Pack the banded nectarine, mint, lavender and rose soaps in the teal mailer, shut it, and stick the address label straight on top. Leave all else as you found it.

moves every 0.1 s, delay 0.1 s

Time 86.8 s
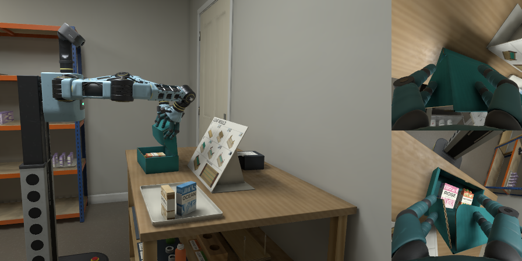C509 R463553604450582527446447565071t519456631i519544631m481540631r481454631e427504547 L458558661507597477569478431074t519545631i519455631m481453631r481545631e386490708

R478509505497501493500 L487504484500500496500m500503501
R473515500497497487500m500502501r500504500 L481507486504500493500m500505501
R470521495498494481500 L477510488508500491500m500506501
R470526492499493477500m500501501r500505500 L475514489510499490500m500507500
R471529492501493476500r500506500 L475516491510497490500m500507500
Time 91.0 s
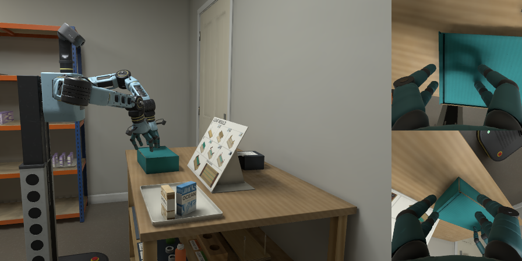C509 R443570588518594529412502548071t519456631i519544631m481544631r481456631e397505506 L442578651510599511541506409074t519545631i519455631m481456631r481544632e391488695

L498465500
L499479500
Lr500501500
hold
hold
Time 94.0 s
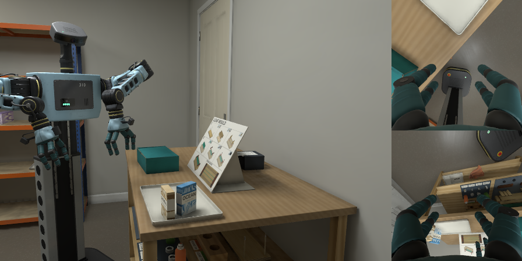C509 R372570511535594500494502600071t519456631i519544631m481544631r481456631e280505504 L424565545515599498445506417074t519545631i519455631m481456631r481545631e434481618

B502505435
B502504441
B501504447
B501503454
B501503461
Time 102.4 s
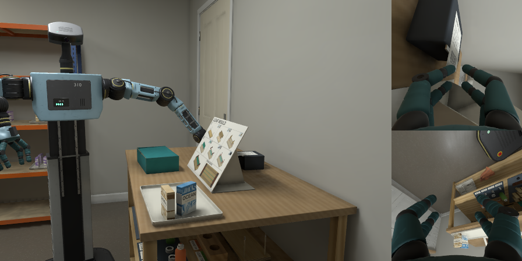C509 R338570506533594490525502597071t519456631i519544631m481544631r481456631e247505529 L548583628572522434516403484008t519517630i519493627m481483630r481517630e456513669

L511509485t500493498i500498502m500510497r500490497
L511506489498500499500t500502501i500482508m500497501r500502501
L509503493498500499500t500500502i500489509m500499503r500501503
Lt500499502i500489510m500499503r500501503
Lt500496501i500489509
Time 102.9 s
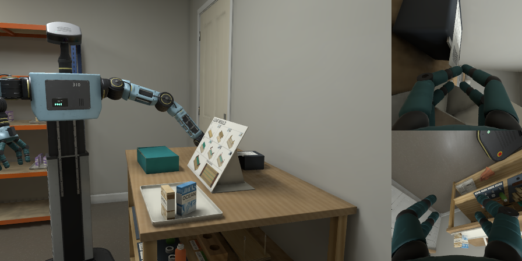C509 R337570506533594490525502597071t519456631i519544631m481544631r481456631e247505529 L550585623573517434512402488000t519515631i519502623m481487630r481513630e457521662

L507504499t500495500i500491508m500504500r500496500
Lt500493499i500491508m500505500r500495500
Lt500492499i500492507m500505500r500495500
Lt500492499m500505500r500495500
Lt500491498r500496500
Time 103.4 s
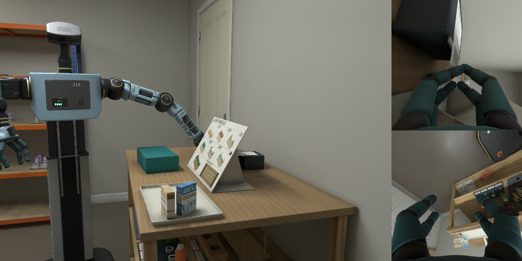C509 R337570506533594490525502597071t519456631i519544631m481544631r481456631e247505529 L550585622573517434512401488000t519513633i519505625m481493631r481508631e457522662

Lt500492497i500493505m500505498r500495498
Li500494504m500506497r500494497
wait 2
Li500493504r500495498
Lt500493497
L504500501i500491504m500504498r500496498
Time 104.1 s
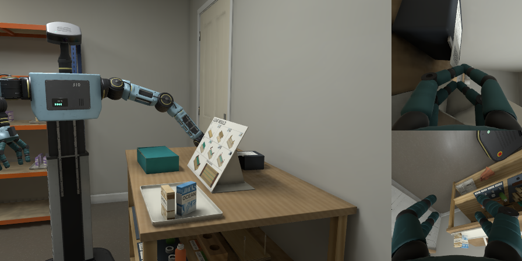C509 R337570506533594490525502597071t519456631i519544631m481544631r481456631e247505529 L550585622573517434512401488000t519513633i519505624m481494631r481506631e457522662

L498494503t500496498i500488505m500501499r500499499
L494490506t500507500i500477506m500489500r500511500
L490488509t500510500i500476505m500487500r500513500
L488490510i500477504m500488500
L488494510t500504499i500480503
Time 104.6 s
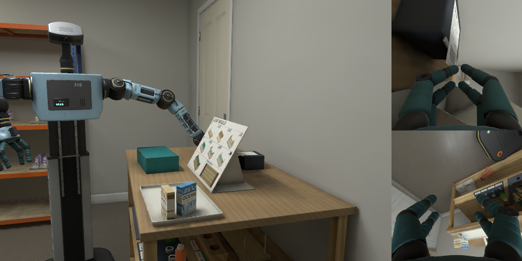C509 R339570506533594490525502597071t519456631i519544631m481544631r481456631e247505529 L549583624573517434513402488008t519517632i519493628m481487631r481513631e457517666

L491500509i500485503m500497500
L494505508t500499499i500497501
L496509506i500504500
L497509503i500506500
L498507501t500499500i500505500
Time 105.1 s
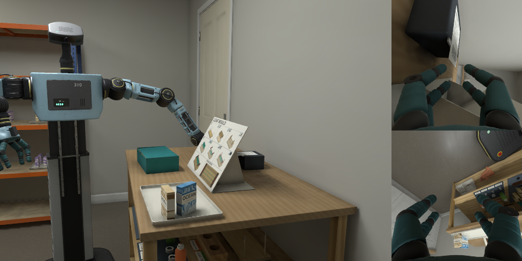C509 R339570506533594490525502597071t519456631i519544631m481544631r481456631e247505529 L545584627572517433513401488029t519521631i519475631m481481631r481520631e456515669

L498504500
Lt500499500i500502500r500499500
hold
hold
L504500496t500497499i500503499m500504499r500497499
L510500492t500494498i500508497m500509497r500492497
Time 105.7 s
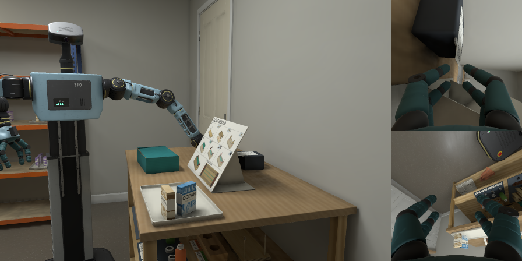C509 R339570506533594490525502597071t519456631i519544631m481544631r481456631e247505529 L545586627572517433513401488022t519519631i519481631m481481631r481519631e457517667

L514501488t500498499i500502499m500503499r500497499
L515501488t500496499i500506498m500506498r500494498
L512501490t500501501i500499501m500499501r500501501
L508500494t500498499i500504499m500504499r500496499
Lt500502501i500497502m500496502r500504502
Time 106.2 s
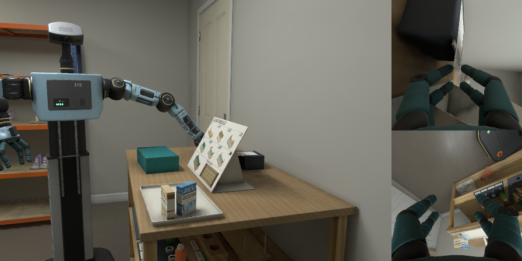C509 R339570506533594490525502597071t519456631i519544631m481544631r481456631e247505529 L550587623572517433513402488012t519515630i519486629m481487629r481513629e457522662

L501499499t500502501
Le501498495
L499499500t500497501i500503501m500503501r500497501
Lt500496500
Lt500495500i500504500m500505500r500495500
